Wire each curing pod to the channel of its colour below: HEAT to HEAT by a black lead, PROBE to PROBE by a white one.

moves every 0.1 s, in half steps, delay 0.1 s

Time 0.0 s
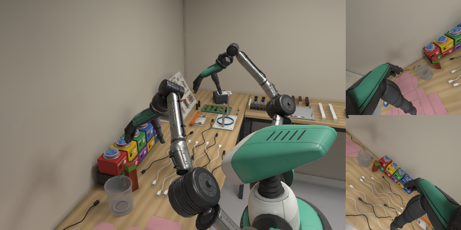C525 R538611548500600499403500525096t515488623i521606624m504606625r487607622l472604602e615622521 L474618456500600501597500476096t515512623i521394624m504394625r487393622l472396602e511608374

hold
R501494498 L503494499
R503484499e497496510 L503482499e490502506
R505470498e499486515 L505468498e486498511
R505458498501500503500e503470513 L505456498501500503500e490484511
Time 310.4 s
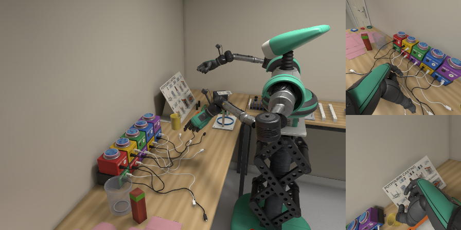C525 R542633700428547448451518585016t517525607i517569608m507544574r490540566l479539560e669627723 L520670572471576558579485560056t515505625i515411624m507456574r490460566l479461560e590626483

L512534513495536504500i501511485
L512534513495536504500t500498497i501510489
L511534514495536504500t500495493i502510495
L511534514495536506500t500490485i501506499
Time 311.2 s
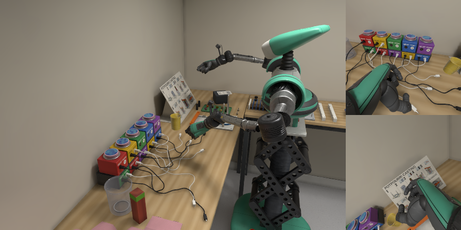C525 R542633700428547448451518585016t517525607i517569608m507544574r490540566l479539560e669627723 L525685578498580560599494511024t516482607i517431608m507456574r490460566l479461560e594625481

L510536512495538504500t500499499i500504499m500500499l500500499
L509536513495538504500i500501500m499500500l500501500
L507536513495536504500t501497499l500501500
L508536511495536506500t501496499i501503499m500500499l500500499
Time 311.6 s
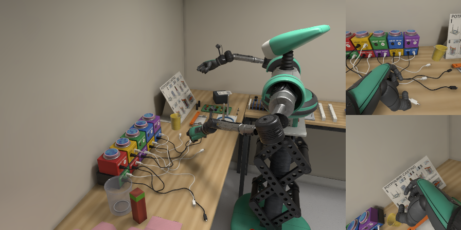C525 R542633700428547448451518585016t517525607i517569608m507544574r490540566l479539560e669627723 L528693581512582556599497483019t516479606i517433607m506456574r490460566l479461559e592628482

L506536510495536506500t501499500i500499500m500500501l500499500
L506538510495536506500t500499500i500500499
L504538509493536505500i499497501m500500501l500500501
L504538509493538505500
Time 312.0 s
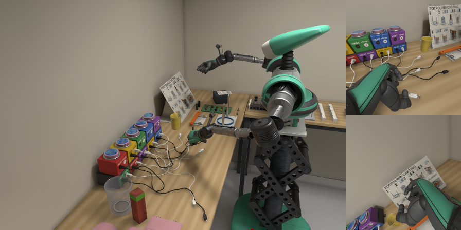C525 R542633700428547448451518585016t517525607i517569608m507544574r490540566l479539560e669627723 L529702583523585547591499458016t517476606i517433607m506457574r490460566l479461559e588632485

L504538506495538504500
L504538506495536504500
L504540506495536506500
L502542505497530505500
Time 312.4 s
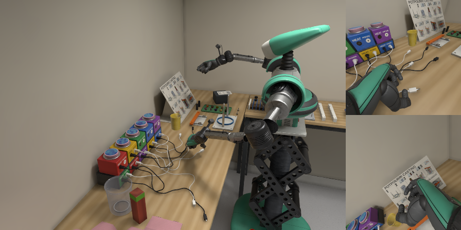C525 R542633700428547448451518585016t517525607i517569608m507544574r490540566l479539560e669627723 L530710584531588536576500435016t517475606i517431608m506457574r490460566l478461560e584638489

L501542503498522504500e485522521
L500534500498514504500
L500524500
L501514498
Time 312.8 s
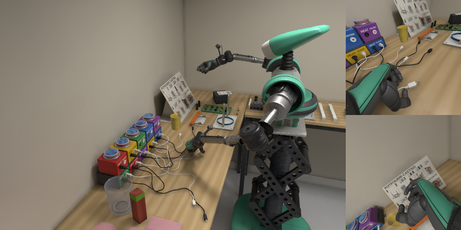C525 R542633700428547448451518585016t517525607i517569608m507544574r490540566l479539560e669627723 L531718584534589530566500425016t517475606i517431608m506457574r490460566l478461560e581643494

hold
hold
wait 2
L503508504t501496501i501505500
L505516507
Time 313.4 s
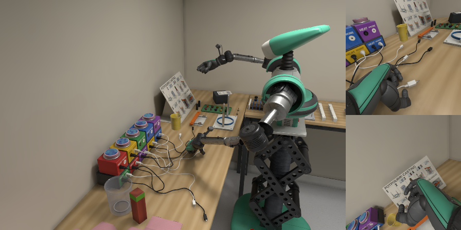C525 R542633700428547448451518585016t517525607i517569608m507544574r490540566l479539560e669627723 L531719584534589530566500425016t517475606i517431608m506457574r490460566l478461560e581644494

L506518505t500496500i500505500
L504514502t500497500i500502500
L502512501
L500508500t500500499i501504498m500500499
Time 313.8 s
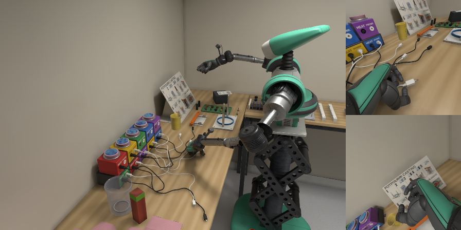C525 R542633700428547448451518585016t517525607i517569608m507544574r490540566l479539560e669627723 L531723585534589530566500425009t518470606i518437608m506457574r490460566l478461560e581645495

Lt500495497i502508496m500500497r500500498l501500498
L502508501t500490495i502513494r500500497
Lt500489496i502511495m500500497l501500497
Lt500491498i501508498m500500497r500500497l501500497
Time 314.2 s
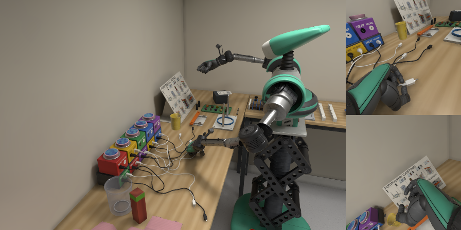C525 R542633700428547448451518585016t517525607i517569608m507544574r490540566l479539560e669627723 L531723585534589530566500425000t519465603i519445604m506457572r490460564l479461558e580646495

Lt500492498i501507498m500500497r500500497
Lt500492497i501508497m500500497r500500497l500500498
Lt500491496i502509496m500500497r500500497l500500498
Lt500490496i502510496m500500497l500500498
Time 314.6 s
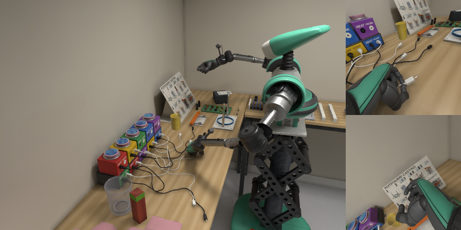C525 R542633700428547448451518585016t517525607i517569608m507544574r490540566l479539560e669627723 L531723585534589530566501425000t519462604i519447605m506457568r490460561l479461555e580646495

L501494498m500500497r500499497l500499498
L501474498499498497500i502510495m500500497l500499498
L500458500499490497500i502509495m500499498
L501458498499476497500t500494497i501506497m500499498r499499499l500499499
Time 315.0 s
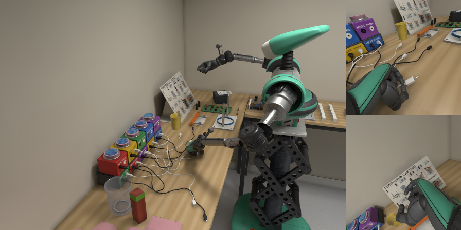C525 R542633700428547448451518585016t517525607i517569608m507544574r490540566l479539560e669627723 L531721585534589530566500425000t518462605i519447607m506456564r491459557l479460552e581645495

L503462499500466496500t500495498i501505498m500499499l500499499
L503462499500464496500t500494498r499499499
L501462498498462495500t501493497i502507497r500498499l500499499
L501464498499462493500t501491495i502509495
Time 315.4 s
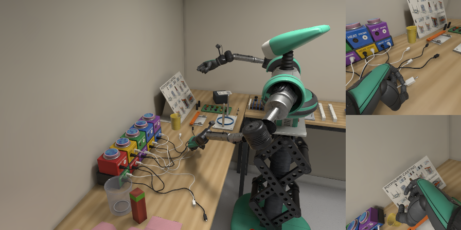C525 R542633700428547448451518585016t517525607i517569608m507544574r490540566l479539560e669627723 L532713585529588537581498441000t518462606i519447607m506455563r490459556l478459551e583638490

L502466501499462493500t501489495i501510494
L503466499499462493500t502488493i501511493
L501464498500462496500t502487492i503512492
L501462498500464496500
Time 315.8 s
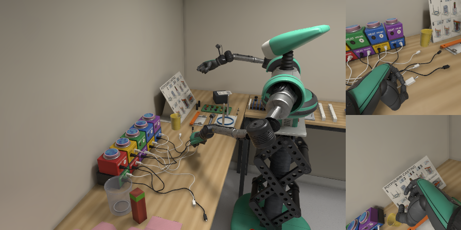C525 R542633700428547448451518585016t517525607i517569608m507544574r490540566l479539560e669627723 L532705585522587543594493466000t517462606i519448608m506455563r490457556l478458551e586635487

L502464501498464495500t502488493i503511493
L502464501498462495500t502487493i503512492
L502464501498462495500t502489494i502511493
L501464498499462493500t502487493i503512492
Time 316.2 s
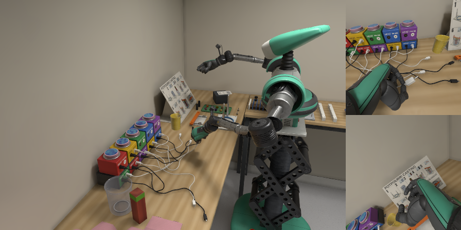C525 R542633700428547448451518585016t517525607i517569608m507544574r490540566l479539560e669627723 L532697585512587547599490493000t517462606i519448608m506455563r490457556l478458551e587633486

L503464499501464494500t502487492i503513492
L502464501500464496500
L502466501498464495500t502490495i502509495e480504517
L502464501498464495500t502491496i502508495e477504519
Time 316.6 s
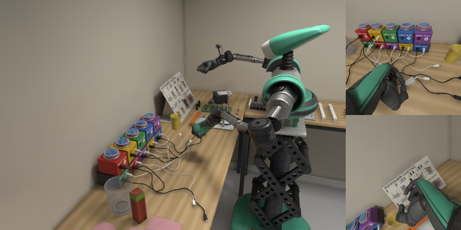C525 R542633700428547448451518585016t517525607i517569608m507544574r490540566l479539560e669627723 L532689585502587550597486520000t517462606i519448608m506455563r490457556l478458551e585634487

L504462502498464495500t502490495i502509494
L502462501498466495500t502489494i502511493
L502462501498476495500t502487493i502512492
L502462501499490497500t502486492i502513491
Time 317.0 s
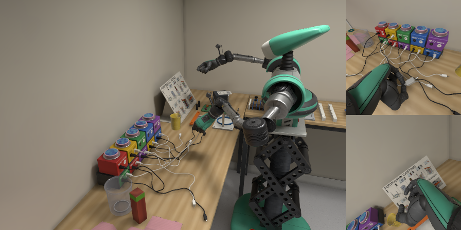C525 R542633700428547448451518585016t517525607i517569608m507544574r490540566l479539560e669627723 L532681585492587548587483546000t517462607i519448608m506455563r490457556l478458551e580635491

L502472501t502488493i502512492
L500486500t501492495i501508495
Lt501493496i501507496
hold
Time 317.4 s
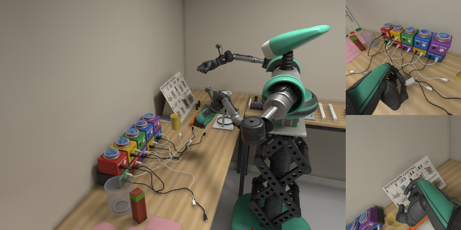C525 R542633700428547448451518585016t517525607i517569608m507544574r490540566l479539560e669627723 L532676585491588547585482550000t517462607i519448608m506455563r490457556l478458551e579635492

hold
B503500500
B510501500
B519502500
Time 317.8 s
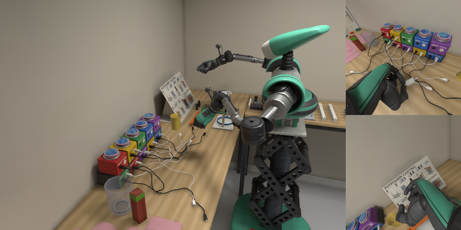C525 R542633700428547448451518585016t517525607i517569608m507544574r490540566l479539560e668627723 L532676585491588547585482549000t517462607i519447608m506455563r490457556l478458551e579634492

B523502499
B520501499
B510500500
hold
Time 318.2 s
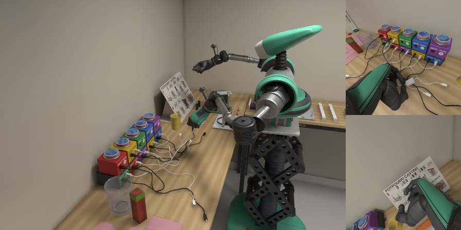C525 R532633702428547448451518585016t517525607i517569608m507544574r490540566l479539560e661627725 L522676588491588547585482549000t517462607i519448608m506455563r490457556l478458551e570635495

hold
hold
hold
hold
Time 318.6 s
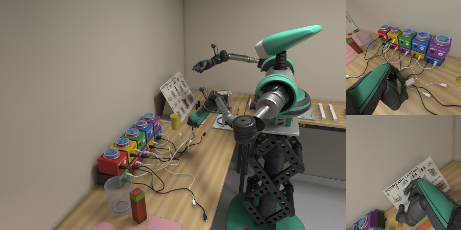C525 R534632702428546448451518585016t517525607i517569608m507544574r490540566l479539560e660627725 L524675588491587548585482549000t517462607i519448608m506455563r490457556l478458551e570634495

hold
hold
hold
hold
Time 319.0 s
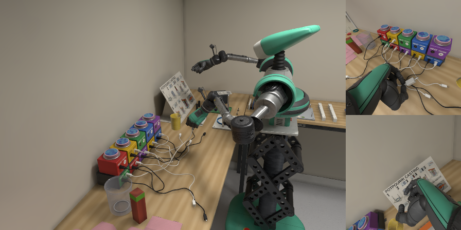C525 R532633702428547448451518585016t517525607i517569608m507544574r490540566l479539560e660627725 L522676588491588547585482549000t517462607i519448608m506455563r490457556l478458551e570635495

hold
hold
L479502492
L461504484500498500500
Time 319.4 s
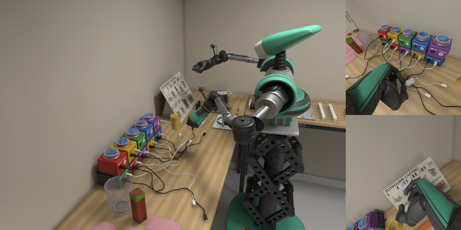C525 R533633702428547448451518585016t517525607i517569608m507544574r490540566l479539560e660627725 L523676588491588547585482549000t517462607i519448608m506455563r490457556l478458551e570634495

L441506474501486498500
L428506470503472499500
L418506467504466497500
L414508465504464497500
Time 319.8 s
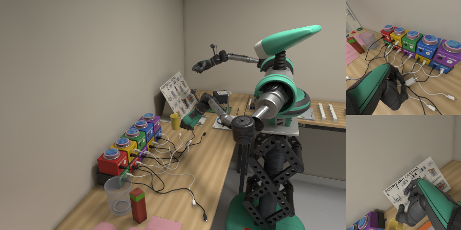C525 R533633702428547448451518585016t517525607i517569608m507544574r490540566l479539560e660627725 L511677583487587547579481558000t517462607i519448608m506455563r490457556l478458551e569635496

L414512465503464499500
L415516468503464499500t502491495i502509494
L417524473503464499500t502489494
L418536481503464499500t502488494i502511493e469518547
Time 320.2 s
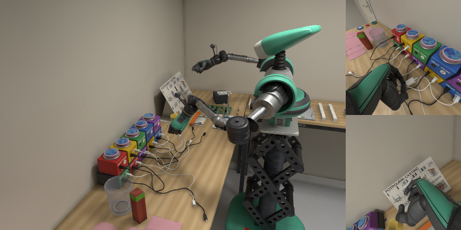C525 R533633702428547448451518585016t517525607i517569608m507544574r490540566l479539560e660627725 L492680575477586545561477576000t517462607i519448608m506455563r490457556l478458551e565638501

L427550490501464498500t502487493i503512492
L438556498501468498500t502486492i503513491
L455556504503476499500
L470550507502484501500
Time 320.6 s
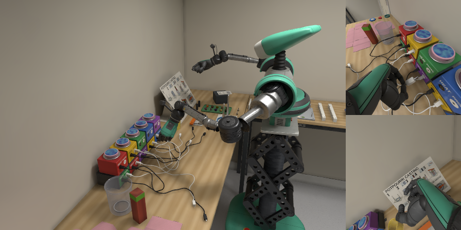C525 R533633702428547448451518585016t517525607i517569608m507544574r490540566l479539560e660627725 L476689572468586539540475588000t517462607i519447608m506455563r490457556l478458551e559643512

L481536506500492500500
L489524503
L495510502t502488493i503512492
Lt502492496i502508495
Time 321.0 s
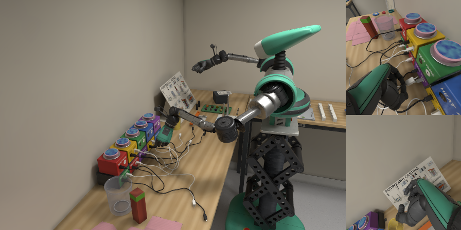C525 R533633702428547448451518585016t517525607i517569608m507544574r490540566l479539560e660627725 L471698573466586537533474591000t517462607i519447608m506455563r490457556l478458551e557647518

Lt501493497i501507496
Lt501493496
hold
hold
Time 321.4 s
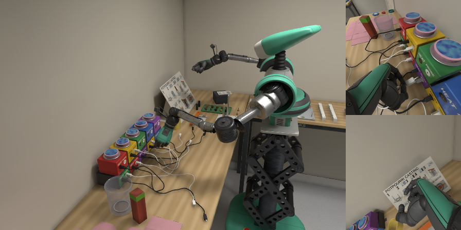C525 R533633702428547448451518585016t517525607i517569608m507544574r490540566l479539560e660627725 L471698573465586537533474591000t517462607i519447609m506455563r490457556l478458551e557647519

hold
L492500503497498492500
L483500503494498486500
L479498503494498481500
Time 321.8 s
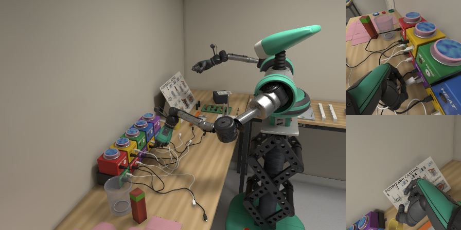C525 R533633702428547448451518585016t517525607i517569608m507544574r490540566l479539560e660627725 L470698573467587537532474591000t517462607i519447609m506455563r490457556l478458551e556647520

L480500503494498481500
L481498502494498481500
L484500501493498483500
L490498502
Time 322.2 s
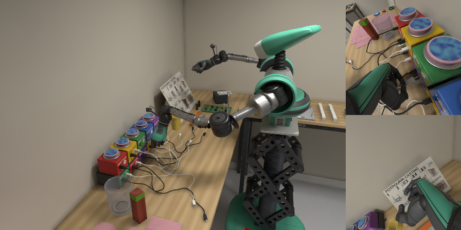C525 R533633702428547448451518585016t517525607i517569608m507544574r490540566l479539560e660627725 L466699573480592532527474593000t517462607i519447609m506455563r490457556l478458551e552645530

L497498501499500497500
hold
hold
hold
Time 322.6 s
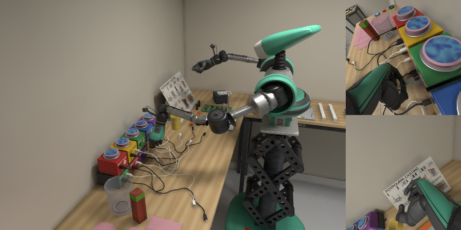C525 R533633702428547448451518585016t517525607i517569608m507544574r490540566l479539560e660627725 L465698574484594531525474593000t517462607i519447609m506455563r490457556l478458551e550644534

L500500500
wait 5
L501496503
L500494504
L501492507
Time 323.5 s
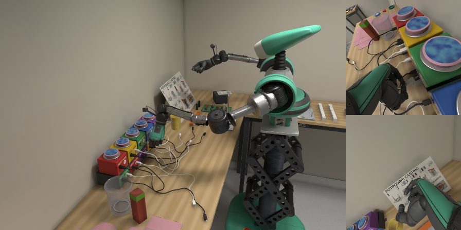C525 R533633702428547448451518585016t517525607i517569608m507544574r490540566l479539560e660627725 L465698574484594531525474593000t517462607i519447609m506455563r490457556l478458551e550644534

L501492507
L497494505
L495498502
L494500504
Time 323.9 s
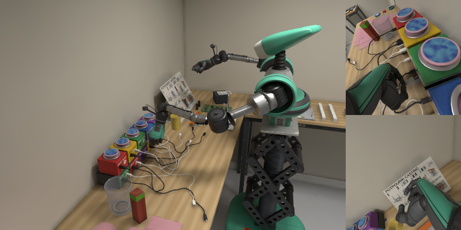C525 R533633702428547448451518585016t517525607i517569608m507544574r490540566l479539560e660627725 L465697575484594531525474593000t517462607i519447609m506455563r490457556l478458551e550643535

L493498505
L494498504
L496498500
L495496497t502491495i502508494
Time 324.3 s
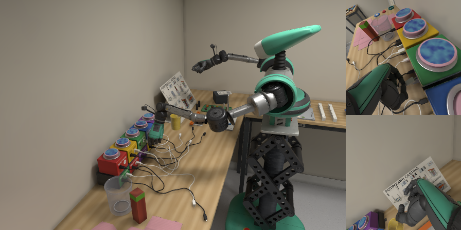C525 R533633702428547448451518585016t517525607i517569608m507544574r490540566l479539560e660627725 L464697576484594531525474593000t517462607i519447609m506455563r490457556l478458551e549643537

L493492496t502490495i502510494
L491492495t502489494i502511493
L490492497t503487493i502513492
L491494500t503486492i502514490
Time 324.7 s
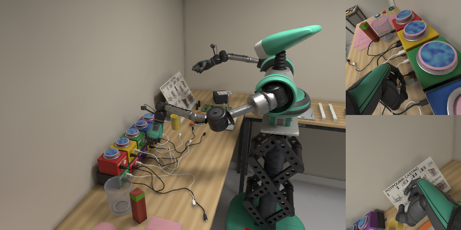C525 R533633702428547448451518585016t517525607i517569608m507544574r490540566l479539560e660627725 L463696574484594531525474593000t516462607i520447609m506455563r490457556l478458551e549643537

L492496503t504485491
Li503515489
hold
hold
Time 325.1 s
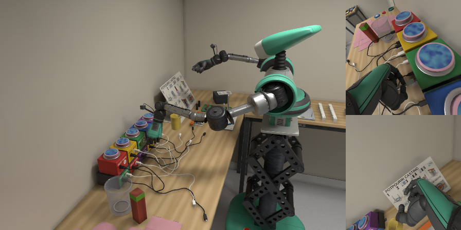C525 R533633702428547448451518585016t517525607i517569608m507544574r490540566l479539560e660627725 L462695575484594531526474593000t516462607i519447609m506455563r490457556l478458551e549642538

hold
hold
hold
hold
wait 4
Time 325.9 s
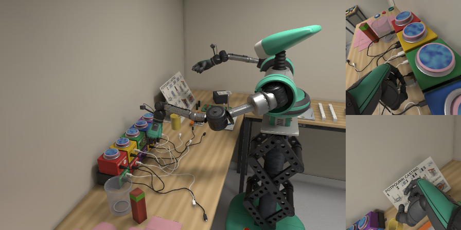C525 R533633702428547448451518585016t517525607i517569608m507544574r490540566l479539560e660627725 L462695575484594531525474593000t516462607i519447609m506455563r490457556l478458551e549642538

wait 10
L495498502
L490498502
L487498504
L486498506
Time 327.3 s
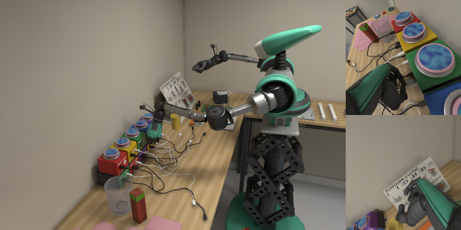C525 R533633702428546448451518585016t517525607i517569608m507544574r490540566l479539560e660627725 L461695575484594531525474593000t515462607i519447609m506455563r490457556l478458551e549642539

L485500508
L484500510
L481500511
L479500510
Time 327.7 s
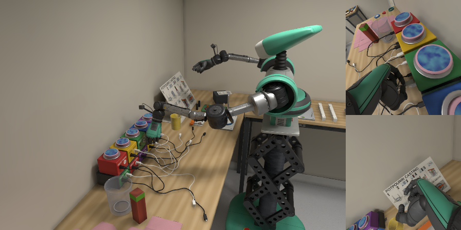C525 R534632702428546448451518585016t517525607i517569608m507544574r490540566l479539560e660627725 L460695575483594531525474593000t515462607i519447610m506455563r490457556l478458551e548641541

L485500508
hold
hold
hold
hold
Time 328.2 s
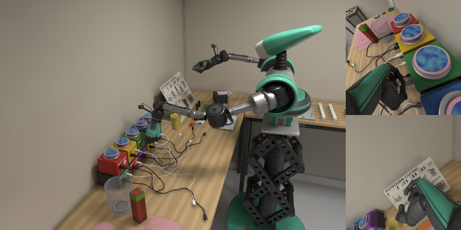C525 R534632702428546448451518585016t517525607i517569608m507544574r490540566l479539560e660627725 L460695575484594531525474593000t515462607i519447610m506455563r490457556l478458551e548641543

L497502501
L510504494t503489494i502512492e503502468
Lt501496498i501504498
Lt499500500i500499500
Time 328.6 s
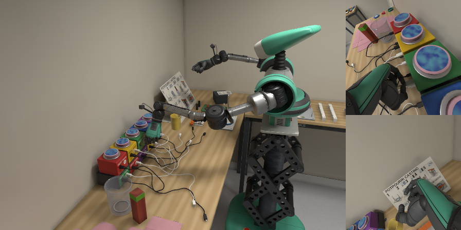C525 R533633703428547448451518585016t517525607i517569608m507544574r490540566l479539560e660627725 L460695575483594531526474593000t516462607i519447610m506455563r490457556l478458551e548641540

L507490495t499501500
L512478490500502500500t499502500i500497500
L524460488501512503500t500505500i499494500m500501502r500501502l500501501
L539450489501522503500t501509500i498490499m500501506r500502504l500502504
